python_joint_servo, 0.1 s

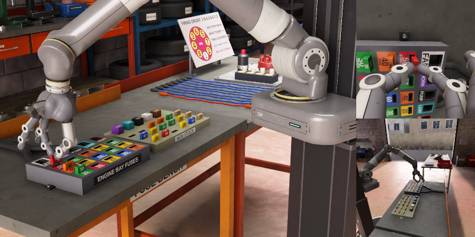R joints 12 45 -23 85 1 53 16, 631 -329 60, 6 -14 -99, 37 -92 16, 3, tips 0 -14 175, 30 95 176, 0 13 177, -30 95 176. Torso joints 773. Base. Camera 1146 989 563, -55 -79 -29, -82 58 -2
arm.servo_j([0.206, 0.792, -0.408, 1.491, 0.020, 0.924, 0.284])
arm.gripper.move(0.003)
arm.move_thumb(0.000, -0.014, 0.175)
arm.move_index(0.030, 0.095, 0.176)
arm.move_middle(0.000, 0.013, 0.177)
arm.move_ring(-0.030, 0.095, 0.176)
torso.move(0.773)
base.move(0.000, 0.000, 0.000)

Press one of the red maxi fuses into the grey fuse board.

arm.servo_j([0.206, 0.795, -0.406, 1.495, 0.024, 0.916, 0.286])
arm.gripper.move(0.000)
arm.move_thumb(0.000, 0.011, 0.162)
arm.move_index(0.030, 0.099, 0.174)
arm.move_middle(0.000, -0.024, 0.154)
arm.move_ring(-0.030, 0.099, 0.174)
